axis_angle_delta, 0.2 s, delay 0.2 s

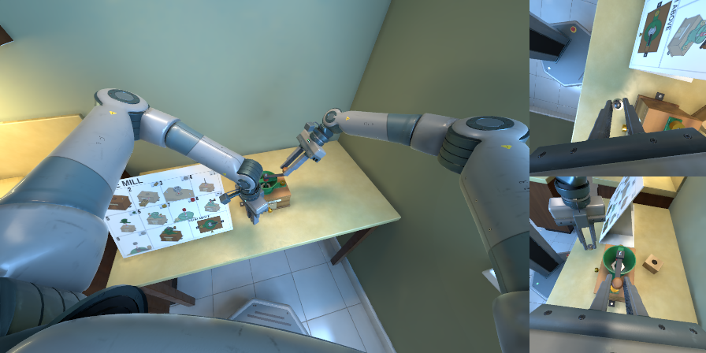R 643 17 185, -27 58 -77, 91 42 0, 27. L 459 118 81, 0 0 -100, 68 74 0, 25. Base. Camera 134 14 715, 65 11 -75, 17 -99 0

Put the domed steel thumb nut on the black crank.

right position: 0.0 0.0 0.0
left position: 6.3 -1.6 9.3; rotation: 0.00 0.00 1.00 56.1; gripper: 0.0
base: 0.0 0.0 0.0
